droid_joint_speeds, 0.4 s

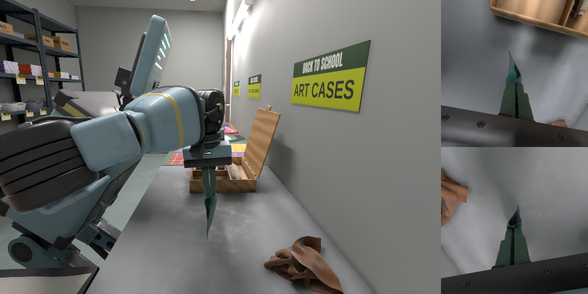R joints 154 58 -96 116 110 -94 -36, 456 -259 158, 7 6 -100, -99 -10 -8, 3. L joints 141 5 -80 94 103 -99 7, 436 -56 157, 6 -2 -100, 99 10 6, 2. Torso joints 273. Base. Camera 495 -791 398, -3 97 -23, 100 3 2

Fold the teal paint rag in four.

[-0.02, 0.32, 0.24, 0.54, 0.23, -0.15, 0.30, 0.95, -0.01, -0.07, 0.12, 0.43, 0.18, 0.06, 0.54, 1.00, 0.001, 0.000, 0.000, 0.000]
